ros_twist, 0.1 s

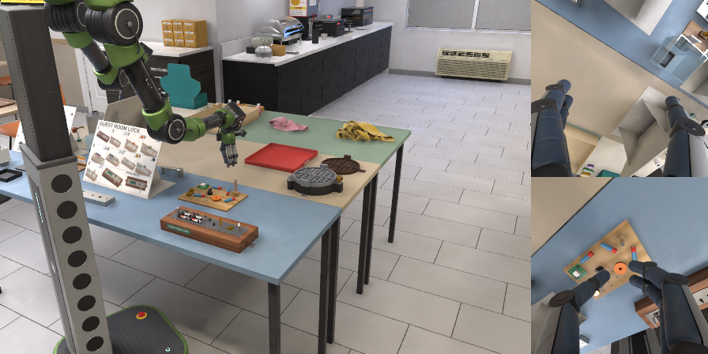R 569 -14 172, 0 0 -100, -12 -99 0, 26, tips 0 -22 145, 12 21 147, -12 21 147. L 467 678 335, 0 0 -100, -74 67 0, 126, tips 0 75 145, 12 -74 147, -12 -74 147. Base. Camera -404 -1580 902, 55 73 -40, 80 -60 -2

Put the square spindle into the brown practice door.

right_twist: {linear: {x: 0.000, y: 0.000, z: 0.000}, angular: {x: 0.00, y: 0.00, z: 0.00}}
right_gripper: {position: 0.026}
right_thumb: {thumb_x: 0.000, thumb_y: 0.000, thumb_z: 0.000}
right_index: {index_x: 0.000, index_y: 0.000, index_z: 0.000}
right_middle: {middle_x: 0.000, middle_y: 0.000, middle_z: 0.000}
left_twist: {linear: {x: 0.001, y: -0.003, z: 0.001}, angular: {x: 0.00, y: 0.00, z: 0.00}}
left_gripper: {position: 0.126}
left_thumb: {thumb_x: 0.000, thumb_y: 0.000, thumb_z: 0.000}
left_index: {index_x: 0.000, index_y: 0.000, index_z: 0.000}
left_middle: {middle_x: 0.000, middle_y: 0.000, middle_z: 0.000}
cmd_vel: {linear: {x: 0.050, y: -0.026}, angular: {z: -0.04}}
